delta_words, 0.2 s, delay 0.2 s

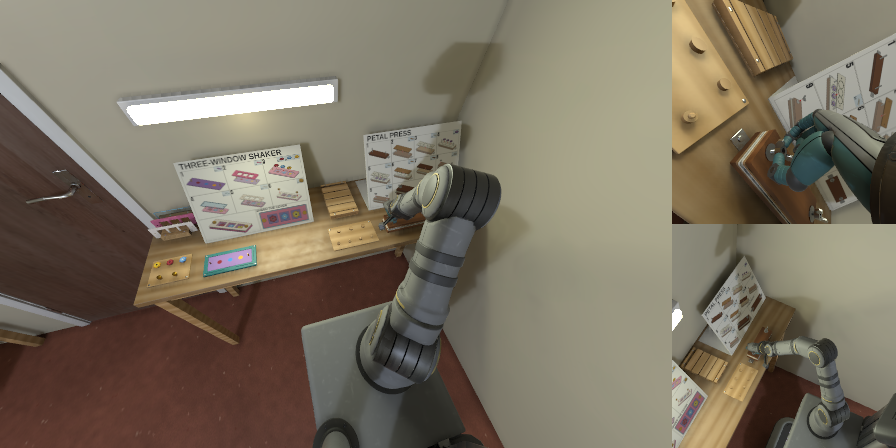R 215 670 553, 29 96 7, -27 1 96, 4, tips 14 27 91, 16 49 91, 5 37 56. Base. Camera 1542, 0 79 62, 100 0 0

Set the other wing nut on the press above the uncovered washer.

R down 6 tipaway 0 close 4t500503499i501497498m500500501 B500500500
